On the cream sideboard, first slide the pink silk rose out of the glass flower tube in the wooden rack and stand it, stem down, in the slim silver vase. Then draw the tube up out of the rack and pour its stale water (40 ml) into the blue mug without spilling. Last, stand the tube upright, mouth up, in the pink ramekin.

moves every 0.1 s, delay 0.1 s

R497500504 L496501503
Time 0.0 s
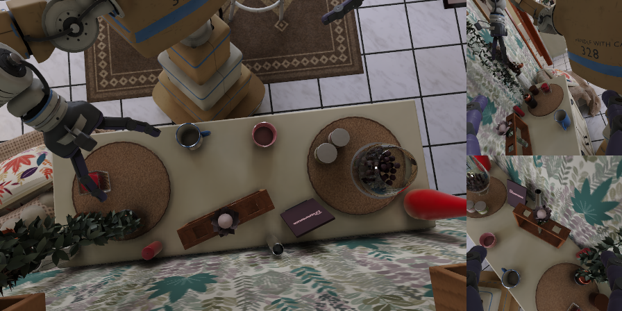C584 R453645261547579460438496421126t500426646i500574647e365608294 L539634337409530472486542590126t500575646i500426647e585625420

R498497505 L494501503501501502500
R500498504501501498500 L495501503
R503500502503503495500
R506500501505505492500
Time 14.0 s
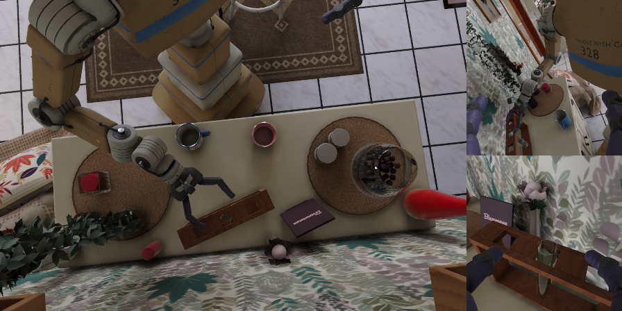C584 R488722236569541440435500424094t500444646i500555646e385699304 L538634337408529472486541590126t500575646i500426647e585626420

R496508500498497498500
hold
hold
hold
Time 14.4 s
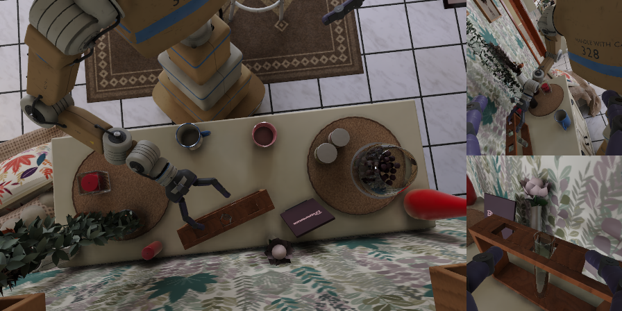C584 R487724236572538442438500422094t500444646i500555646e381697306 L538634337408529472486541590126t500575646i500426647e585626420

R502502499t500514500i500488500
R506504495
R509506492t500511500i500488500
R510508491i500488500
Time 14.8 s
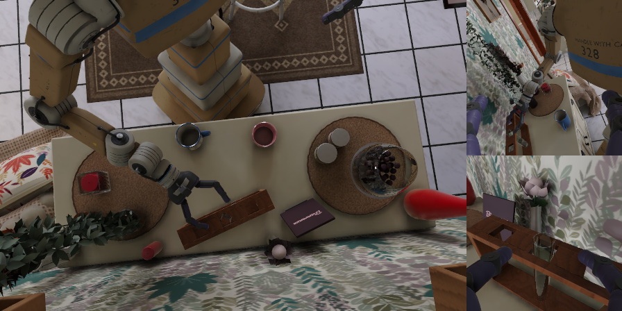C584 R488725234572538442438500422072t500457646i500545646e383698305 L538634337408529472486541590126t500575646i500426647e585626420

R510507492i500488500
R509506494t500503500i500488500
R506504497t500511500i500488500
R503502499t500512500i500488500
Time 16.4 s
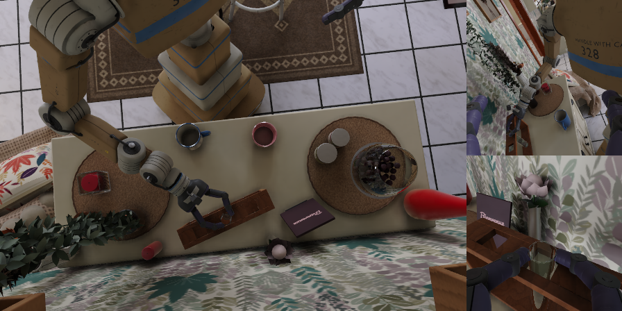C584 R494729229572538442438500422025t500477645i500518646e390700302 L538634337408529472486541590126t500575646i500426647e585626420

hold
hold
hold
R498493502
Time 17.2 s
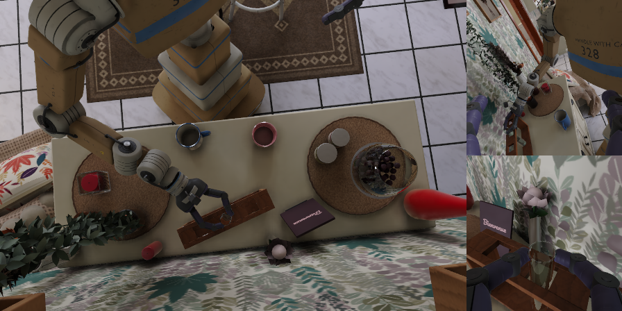C584 R494720230572538442438500422023t500477645i500517646e388698299 L538634337408529472486541590126t500575646i500426647e585626420

R498460502t500524489e512490474
R497460501t500524490
R497460501
R498460501
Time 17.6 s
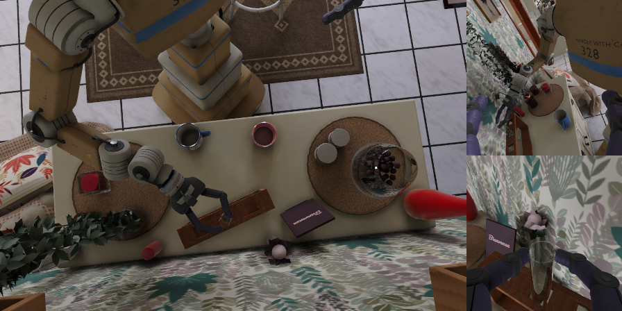C584 R494704230572538442438500422023t500478645i500517646e386692293 L538634337408529472486541590126t500575646i500426647e585625420

R497459502
R494462507499498499500
R491468512498495497500
R488479521495490497500
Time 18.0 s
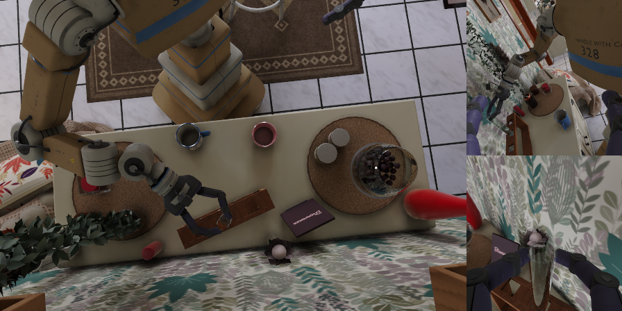C584 R493687231574537443439499420023t500478645i500517646e385683283 L538634337408529472486541590126t500575646i500426647e585626420

R486491527492486497500
R486497528490484498500
R487500524490484499500
R489502521489484500500
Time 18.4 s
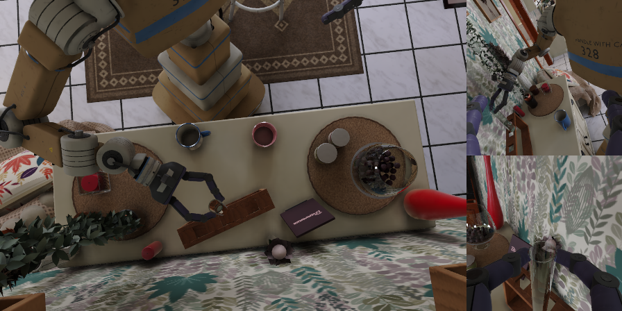C584 R489683241585529455456491411023t500478645i500517646e376681289 L538634337408529472486541590126t500575646i500426647e585626421

R490504520489483501500
R490505520489484501500
R489506521488484501500
R489507522488484501500
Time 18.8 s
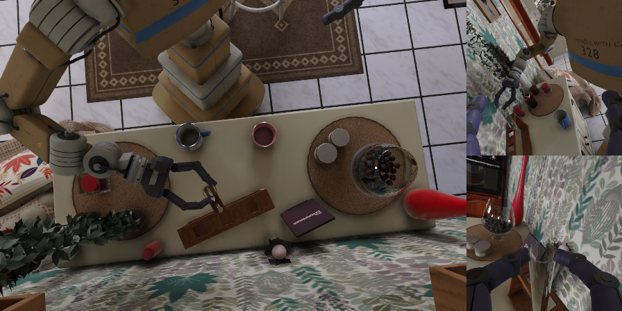C584 R486685249593524472478475406023t500478645i500517646e370681297 L538634337408529472486541590126t500575646i500426647e585625420

R489508522488484501500
R489510521488485501500
R489513522487486501500
R488516523486486502500
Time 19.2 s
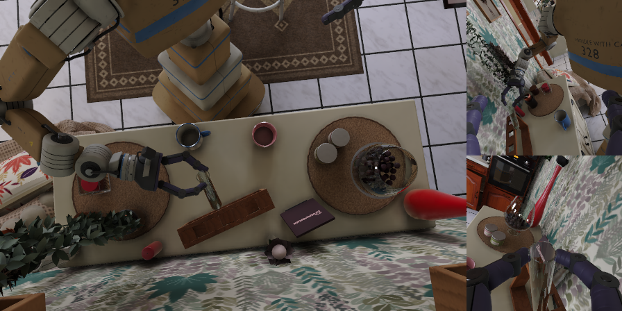C584 R482689257597523488499458409023t500478645i500517646e366680301 L538634337408529472486541590126t500575646i500426647e585625420

R488518523485486502500
R487521523485487503500
R487525524484488503500
R487528523484490503500e502496490
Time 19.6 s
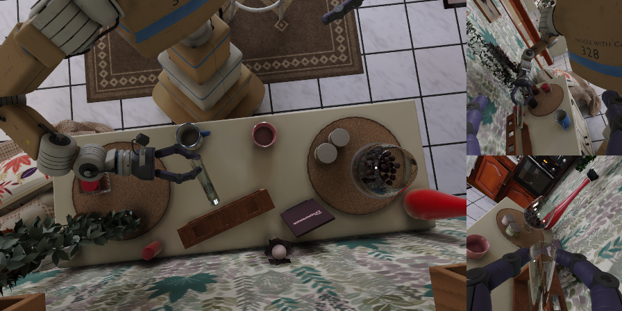C584 R477697266597526501517440422023t500478645i500517646e363677305 L538634337408529472486541590126t500575646i500426647e585625420

R487531522483492504500
R486536522482493504500
R487538521481494504500
R488540519481495504500
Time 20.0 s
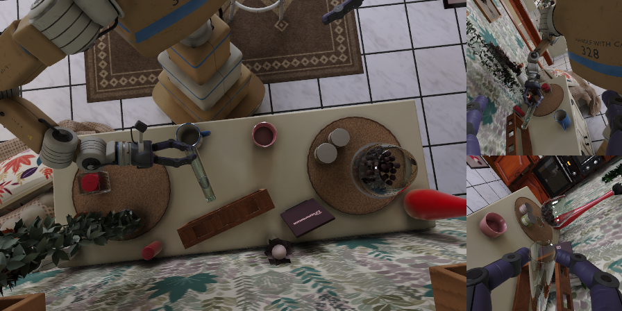C584 R472711274595531505528424442023t500478645i500517646e360675309 L538634337408529472486541590126t500575646i500426647e585625420

R488544518481496504500
R488548518484498503500
R489547517488500502500
R491540514492500502500
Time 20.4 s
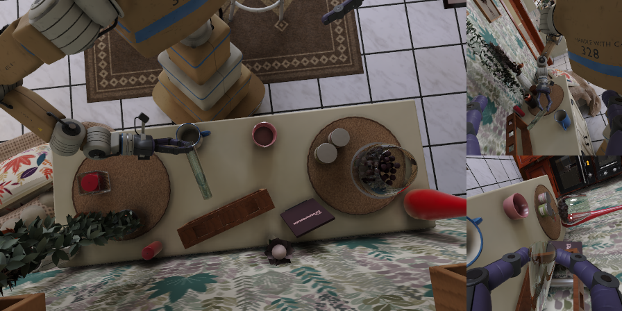C584 R467730280593536501534414463023t500478645i500517646e360678315 L538634337408529472486541590126t500575646i500426647e585625420

R493531512495500501500
R495521508
R497513506
hold
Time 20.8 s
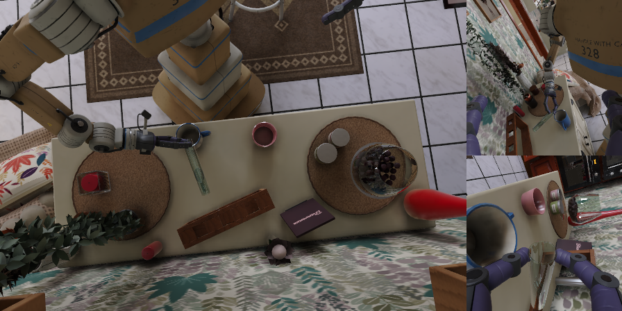C584 R465742284593537498534412468023t500478645i500517646e362682320 L538634337408529472486541590126t500575646i500426647e585625420

R499501503
R499500502499500501500
hold
hold
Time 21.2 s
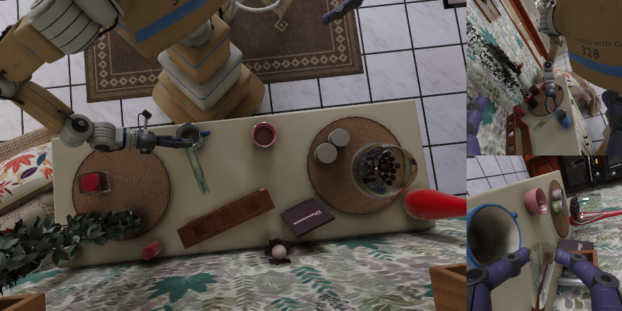C584 R465743284593538498535412468023t500478645i500517646e362683320 L538634337408529472486541590126t500575646i500426647e585625420

hold
hold
hold
hold
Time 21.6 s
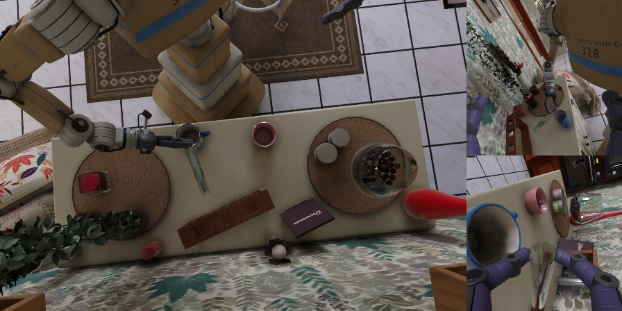C584 R465742284592538498535412468023t500478645i500517646e362683320 L538634337408529472486541590126t500575646i500426647e585625420

hold
hold
hold
hold
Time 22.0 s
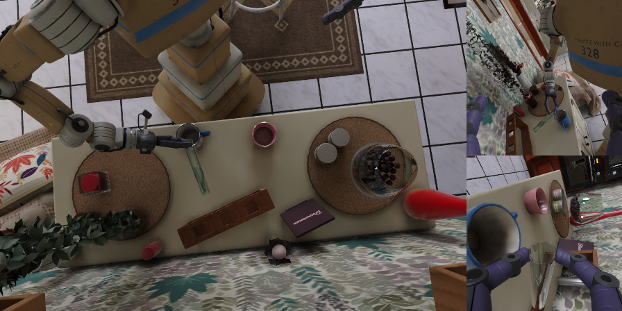C584 R465742284592538498535412468023t500478645i500517646e362683320 L538634337408529472486541590126t500575646i500426647e585625420

hold
hold
hold
hold
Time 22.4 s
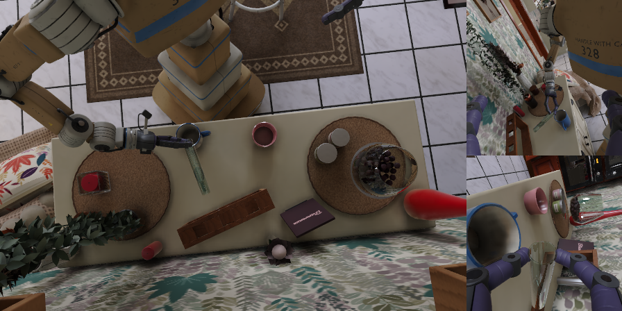C584 R465742284592538498535412468023t500478645i500517646e362683320 L538634337408529472486541590126t500575646i500426647e585625420

hold
hold
hold
hold
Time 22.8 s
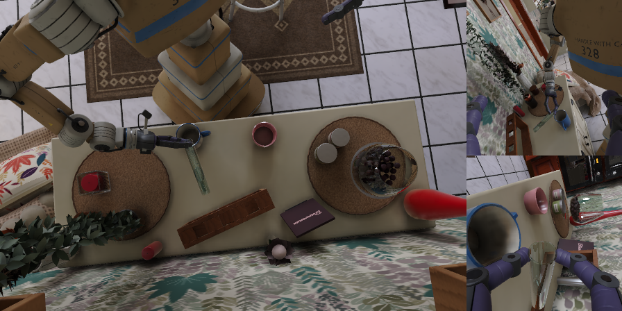C584 R465742284592538498535412468023t500478645i500517646e362683320 L538634337408529472486541590126t500575646i500426647e585625420

hold
hold
hold
hold
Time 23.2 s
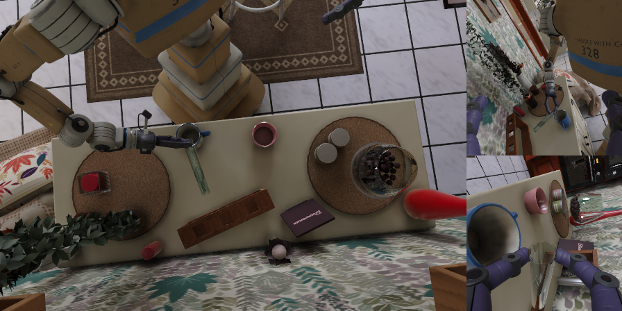C584 R465742284592538498535412468023t500478645i500517646e362683320 L538634337408529472486541590126t500575646i500426647e585625420

hold
hold
hold
hold
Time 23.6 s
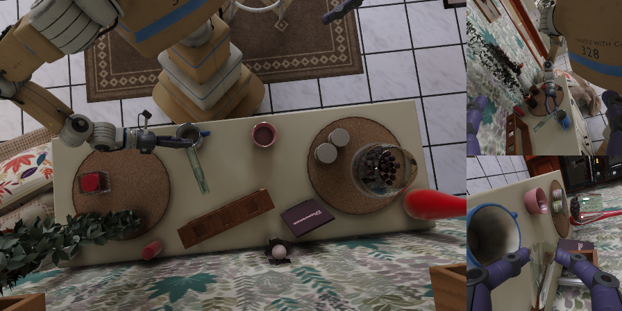C584 R465742284592538498535412468023t500478645i500517646e362683320 L538634337408529472486541590126t500575646i500426647e585625420

hold
hold
hold
hold
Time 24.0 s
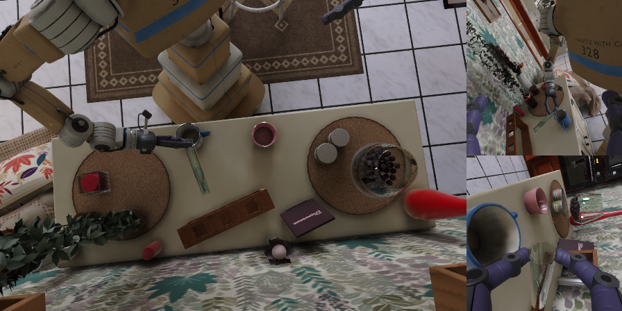C584 R465742284592538498535412468023t500478645i500517646e362683320 L538634337408529472486541590126t500575646i500426647e585625420

hold
hold
hold
hold
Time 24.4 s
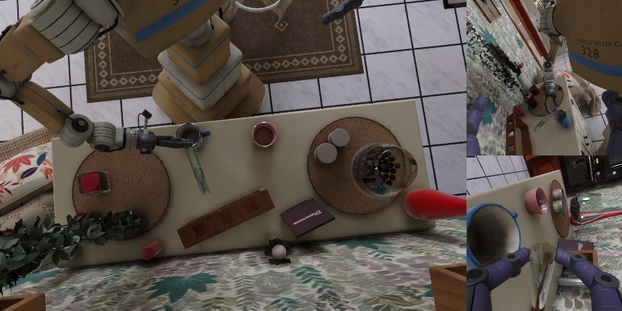C584 R465742284592538498535412468023t500478645i500517646e362683320 L538634337408529472486541590126t500575646i500426647e585625420

hold
hold
hold
hold
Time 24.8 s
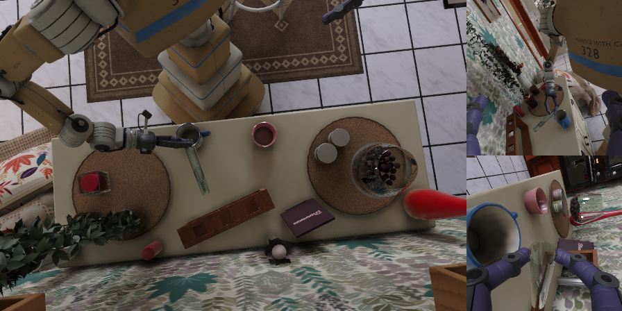C584 R465742284592538498535412468023t500478645i500517646e362683320 L538634337408529472486541590126t500575646i500426647e585625420

hold
hold
hold
hold
